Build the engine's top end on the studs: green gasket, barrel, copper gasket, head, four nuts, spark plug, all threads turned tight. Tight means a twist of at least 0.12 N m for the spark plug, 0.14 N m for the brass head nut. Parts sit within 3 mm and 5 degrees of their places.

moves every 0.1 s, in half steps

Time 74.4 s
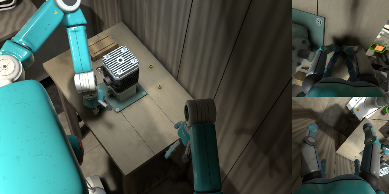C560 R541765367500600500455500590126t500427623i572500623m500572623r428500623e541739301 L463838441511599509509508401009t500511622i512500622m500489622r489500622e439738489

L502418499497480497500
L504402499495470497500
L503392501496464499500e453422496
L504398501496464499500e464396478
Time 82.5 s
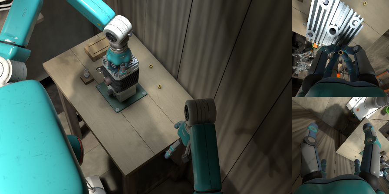C560 R541765367500600500455500590126t500427623i572500623m500572623r428500623e541739301 L486785450500600500596500527010t500512622i510500622m500489622r488500623e426707482

L497496497500620500500t500492496r512500494
L497496499502620499500t500490495i488500494m500514492r514500492e501514508
L497496497502620499500t500489494i486500492m500515491r515500491
L497496497500620500500t500492496i490500495m500512494r512500494
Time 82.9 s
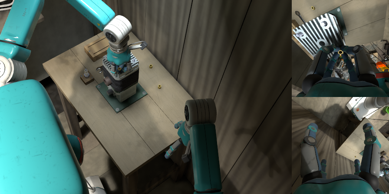C560 R541765367500600500455500590126t500427623i572500623m500572623r428500623e541739301 L486785450500600500581500442009t500512622i511500622m500489623r489500622e426710485

L497496499500620500500t500491495i489500494m500513493r512500493e501516508
L497496499500620500500t500490494i487500492m500515491r514500492
L497496497500620500500t500492495i490500494m500512493r512500493
L497496499500620500500t500491495i488500493m500514492r513501492e498512507
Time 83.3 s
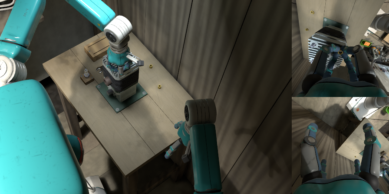C560 R541765367500600500455500590126t500427623i572500623m500572623r428500623e541739301 L486785450500600500506500400009t500511622i511500622m500489623r489500622e426714487

L496496499500620500500t500490494i486501492m500516490r515501491
L497496497502620499500t500492496i490501495m500512494r511501494
L497496499499620498500t500495497i494500497m500507496r507500496e501512504
L496496499500622500500t500499500i499500500m500501500r501500500
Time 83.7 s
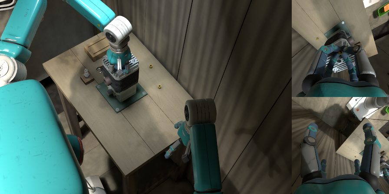C560 R541765367500600500455500590126t500427623i572500623m500572623r428500623e541739301 L486785450500600500426500433010t500512622i511500622m500488623r489500622e426717488

L496496499500584500500t500501500i501500500m500499500r499500500
L497496499500492500500t500503500i502500500m500498500r498500500
L497496499500414500500i503500499m500498499r498500499e500486494
L497498499500384500500t500502500
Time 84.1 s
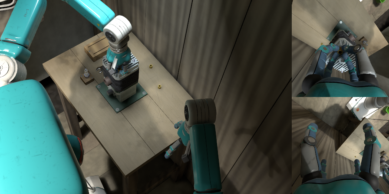C560 R541765367500600500455500590126t500427623i572500623m500572623r428500623e541739301 L486785450500600500422500437015t500514622i514500622m500486623r487500623e426717488

L497498499500380500500
L497498499500380500500r499500500e500486494
L499496498500380500500m500499500r498500500
L499496498498380501500t500501500i501500501m500498500
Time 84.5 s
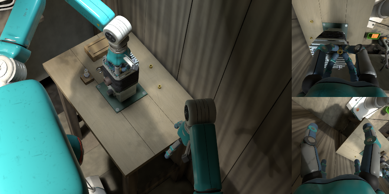C560 R541765367500600500455500590126t500427623i572500623m500572623r428500623e541739301 L486785450500600500500500400017t500515622i515500621m500485622r485500622e426714486

L498498501498380501500i502500502m500498501r498500501e499484492
L498498501500380500500t500502501
L499496498500380500500
L497496499500380500500r499500500e501482489
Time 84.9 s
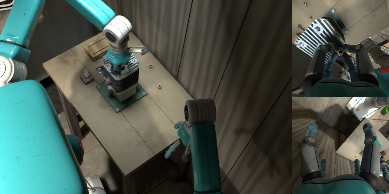C560 R541765367500600500455500590126t500427623i572500623m500572623r428500623e541739301 L486785450500600500578500438021t500517623i517500623m500483623r483500623e426711485

L498498501500378500500
L497498499500380500500
L499498498500380500500
L499496498500380500500e502478487
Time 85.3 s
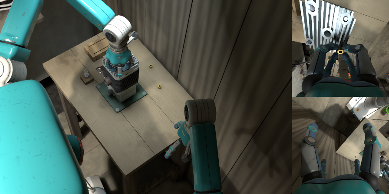C560 R541765367500600500455500590126t500427623i572500623m500572623r428500623e541739301 L486785450500600500597500522021t500517623i517500623m500483623r483500623e426707483

L498496501500380500500
L497496499500380500500
L497498499498380501500e503478482
L500498500498380501500
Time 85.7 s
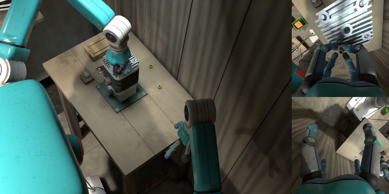C560 R541765367500600500455500590126t500427623i572500623m500572623r428500623e541739301 L486785450500600500543500590021t500517623i517500623m500483623r483500623e427702479

L499496498500380500500
L497498499500380500500
L497498499500380500500t500495500i494500500m500505500r504500501
L500496500500380500500e506472473
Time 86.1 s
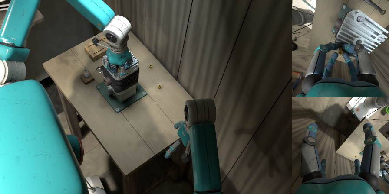C560 R541765367500600500455500590126t500427623i572500623m500572623r428500623e541739301 L486785450500600500457500590020t500516623i516500624m500483623r483500623e427698476

L500496500500416500500t500494500m500506500r505500500
L497498499500508500500t500498499i496500498m500504498r504500498
L497498499500586500500t500493496i490500495m500509495r509500495
L498498501500616500500t500491495i488500494m500511494r511500494
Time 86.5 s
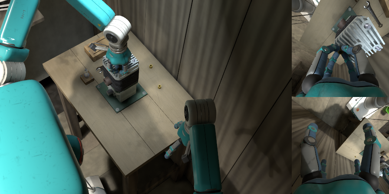C560 R541765367500600500455500590126t500427623i572500623m500572623r428500623e541739301 L486785450500600500452500588011t500512623i511500623m500488623r487500623e427697475

L497498499500620500500i489500494m500511494r512500494
L499496498500620500500t500492496i488500494m500512494r512500494e497520518
L499496498502620499500t500491495i487500493m500512493r513500493
L497496499501620497500i488500493
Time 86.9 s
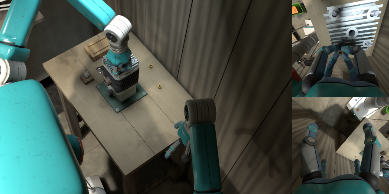C560 R541765367500600500455500590126t500427623i572500623m500572623r428500623e541739301 L486785450500600500539500592009t500512623i511500623m500489622r488500622e427702479

L497496499500620500500i487500492
L497496499500620500500e499518511
L497496497500620500500i488500493m500511494
L497496497500620500500
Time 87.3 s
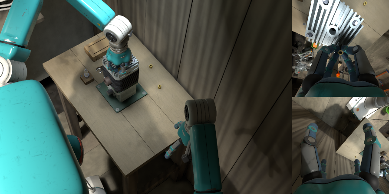C560 R541765367500600500455500590126t500427623i572500623m500572623r428500623e541739301 L486786450500600500596500528009t500512623i511500622m500489622r488500622e426707482

L497496499500622500500t500490494i486500492m500513493r514500492e499516511
L497496497501622497500t500489493i484500490m500515491r515500491
L497496497501620497500t500488493i482501489m500517490r517500490
L497496497500620500500t500489494i484501491m500515492r515501492e501514508
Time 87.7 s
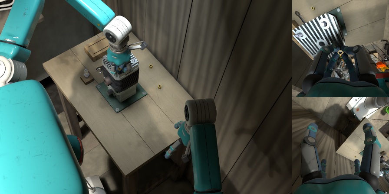C560 R541765367500600500455500590126t500427623i572500623m500572623r428500623e541739301 L486786450500600500581500442009t500511622i511500622m500489622r489500622e426711485

L497496497500620500500t500488493i482501489m500516490r517501490
L497496497500620500500i482501489
L496496499500620500500i482501489m500517490e500514506
L496496499502620499500i482501489r516501490
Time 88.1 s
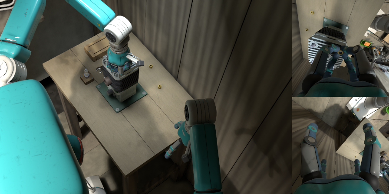C560 R541765367500600500455500590126t500427623i572500623m500572623r428500623e541739301 L486786450500600500506500400008t500511622i511500622m500489622r489500622e426714486

L495496497502620499500
L496496499500620500500e500514506
L496496499500622500500t500493496i489500494m500510495r510500495
L496496499500622500500t500499499i498500499m500502499r502500499e499510504
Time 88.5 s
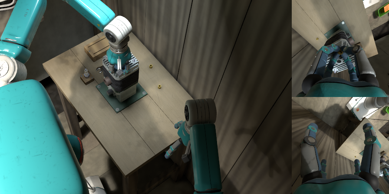C560 R541765367500600500455500590126t500427623i572500623m500572623r428500623e541739301 L486786450500600500426500433009t500511622i511500622m500489622r489500622e426717488

L496496499500602500500t500501500i501500500m500499500r499500500
L497496499500556500500t500503500i502500500m500498500r498500500
Lt500503500i503500500m500497500r497500500
Lm500498499
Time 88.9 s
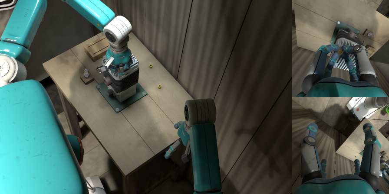C560 R541765367500600500455500590126t500427623i572500623m500572623r428500623e541739301 L486785450500600500403500475014t500514622i513500623m500486623r486500623e426718488

hold
L497498499500480500500t500501500i502500500m500499500
L497498499500436500500t500502501i502500500m500498501r499500500
L498498501500398500500i502500500r498500501e500486494
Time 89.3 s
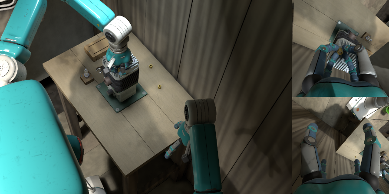C560 R541765367500600500455500590126t500427623i572500623m500572623r428500623e541739301 L486786450500600500411500455018t500515622i515500623m500485622r485500623e426718488

L498496501500382500500
L499496498500380500500
L499498498500380500500
L498498501500380500500e501484491
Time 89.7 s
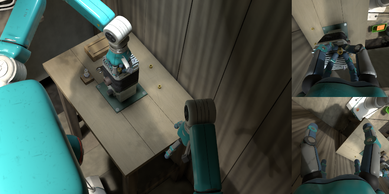C560 R541765367500600500455500590126t500427623i572500623m500572623r428500623e541739301 L486786450500600500478500402020t500517623i517500623m500484623r483500623e426715487

L497496499498380501500
L497496499498380501500
L498498501501380502500e501482491
L500498500501380502500
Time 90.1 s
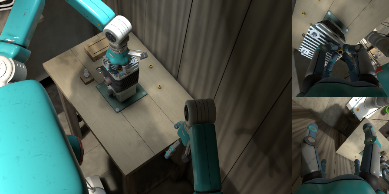C560 R541765367500600500455500590126t500427623i572500623m500572623r428500623e541739301 L486786450499600500562500422020t500517623i517500623m500484623r483500623e426712485

L499496498500378500500
L497498499500378500500e499482490
L497498499500380500500
L499496498500380500500
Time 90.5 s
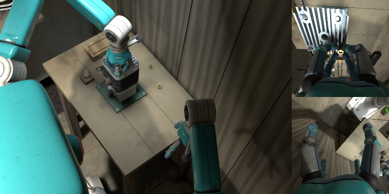C560 R541765367500600500455500590126t500427623i572500623m500572623r428500623e541739301 L486786450499600499600501501020t500517623i517500623m500484623r483500623e426708483

L499496498500380500500
L498498501500380500500e501478485
L497498499500380500500
L497496499500380500500
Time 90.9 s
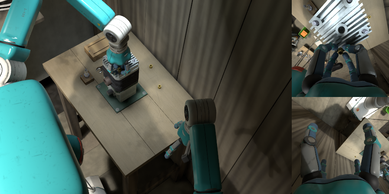C560 R541765367500600500455500590126t500427623i572500623m500572623r428500623e541739301 L486786450500600500562500578020t500517623i517500623m500484623r483500623e426704480

L497496499498380501500
L498498501498380501500e504476480
L500498500500380500500
L499496498500380500500t500495500i495500500m500505500r506500500
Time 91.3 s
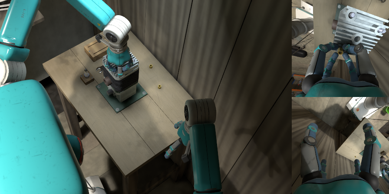C560 R541765367500600500455500590126t500427623i572500623m500572623r428500623e541739301 L486786450500600500478500597020t500517623i517500623m500483623r483500623e427699476

L497496499498380501500
L497498499500416500500t500495500m500505500
L497498499500508500500t500498498i497500498m500504498r505500497
L497498499500586500500t500494496i492500495m500508495r510500494
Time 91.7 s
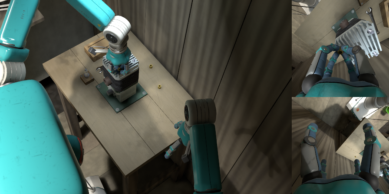C560 R541765367500600500455500590126t500427623i572500623m500572623r428500623e541739301 L486786450500600500435500576011t500512623i513500623m500488623r487500624e427696474

L498498501500616500500t500492495i489500494m500511494r513500492e498522520
L497496499502620499500m500511494r514500492
L497494499502620499500
L497496499500620500500t500492495i488500493m500512493r515500491
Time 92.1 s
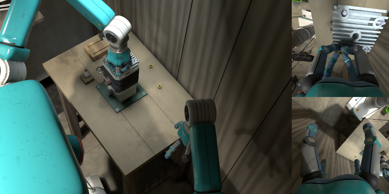C560 R541765367500600500455500590126t500427623i572500623m500572623r428500623e541739301 L486786450500600500517500599009t500511622i511500622m500489622r488500623e427701479

L497496499500620500500t500490495i486500492m500514492r517500490
L497494499499620498500t500493497i489500495m500510495r513500493e499516511
L497494499499622498500t500492496i489500494m500511494r514500492
L497494497501622497500t500491495i487500493m500513493r516500491
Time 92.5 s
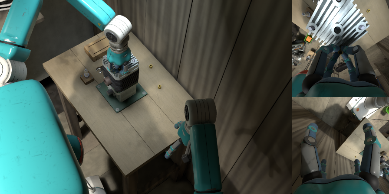C560 R541765367500600500455500590126t500427623i572500623m500572623r428500623e541739301 L486786450500600499588501548009t500511622i511500622m500489622r488500623e426706482

L497496497502620499500t500493496i489500494m500510494r513500493
L497494499500620500500t500492495i488500493m500511494r514500492e501516508
L497494499500620500500t500491495i486500492m500512493r516500491
L497494497499620498500i487500493r515500492
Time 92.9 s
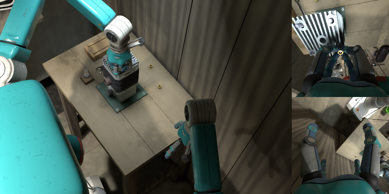C560 R541765367500600500455500590126t500427623i572500623m500572623r428500623e541739301 L486786450499600500592501461008t500511622i511500622m500489622r488500623e426710484

L497494497499620498500t500493496i489501494m500510495r513501493e499514509
L497494497502620499500t500491496i487501493m500512494r515501492
L497494497502620499500t500490494i485501491m500513492r517501490
L497494499500620500500t500489494i483501490m500516490r518501489e498512507
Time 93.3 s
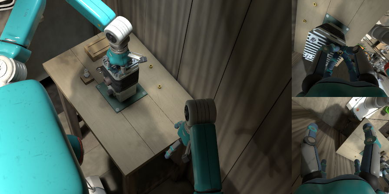C560 R541765367500600500455500590126t500427623i572500623m500572623r428500623e541739301 L486786450499600500528501404008t500510622i512500622m500489622r488500623e427714486

L496494499499622498500i483501490r518501489
L496494499499622498500i483501490r518501489
L497494499500620500500t500491495i485501491m500514492r516501491e499508504
L497494499502620499500t500494497i491500495m500509495r510500495
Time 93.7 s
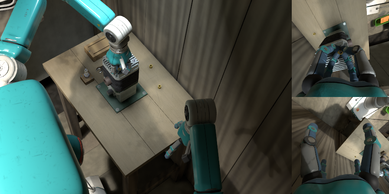C560 R541765367500600500455500590126t500427623i572500623m500572623r428500623e541739301 L486786450500600500442500419008t500511622i511500622m500489622r488500623e426716488

L497494499502620499500t500499499i498500499m500502499r502500499
L497494499500582500500t500501500i501500500m500499500r499500500
L497494499500492500500t500503500i502500500m500498500r498500500
L497496499500414500500t500503500i503500500m500497500r497500500e498486494
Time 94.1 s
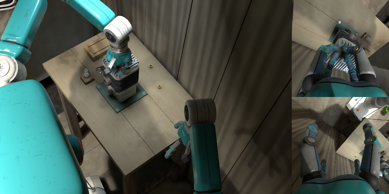C560 R541765367500600500455500590126t500427623i572500623m500572623r428500623e541739301 L486786450500600500411500454012t500512622i513500623m500487623r486500623e426718488

L497498499500384500500
L497498499500380500500i501500500
L497498499498380501500e500484494
L498498501498380501500t500501500i501500500m500499500
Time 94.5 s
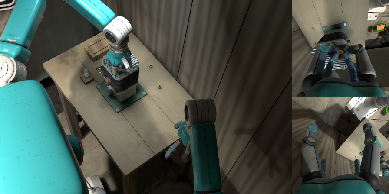C560 R541765367500600500455500590126t500427623i572500623m500572623r428500623e541739301 L486786450500600500478500402016t500515622i515500622m500485623r484500623e426715487

L498496501500380500500t500502500r499500499
L497498499500380500500r499500500e501486491
L499498498500380500500t500502501i501500501m500499501
L499496498500380500500
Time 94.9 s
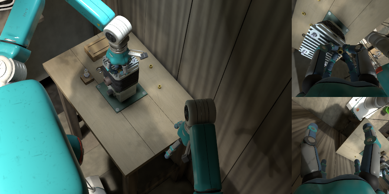C560 R541765367500600500455500590126t500427623i572500623m500572623r428500623e541739301 L486786450500600500563500422019t500516623i516500623m500484623r483500623e426712485

L497496499500380500500m500499500e501482489
L497498499498380501500i501500500
L497498499498380501500
L498496501500380500500e502480487
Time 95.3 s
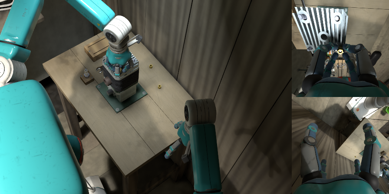C560 R541765367500600500455500590126t500427623i572500623m500572623r428500623e541739301 L486786450500600499600500500021t500517623i517500623m500483623r483500623e426709484

L498496501501380502500
L499496498500380500500
L499498498500380500500
L497498499498378501500e503478484
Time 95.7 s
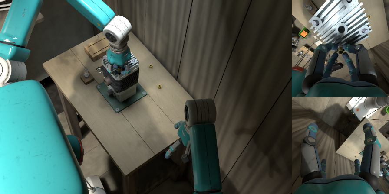C560 R541765367500600500455500590126t500427623i572500623m500572623r428500623e541739301 L486786450500600500562500578021t500517623i517500623m500483623r483500623e426705481

L499496498500380500500
L497496499500380500500
L498498501500380500500e502476480
L498498501498380501500t500495500i495500500m500504500r505500500
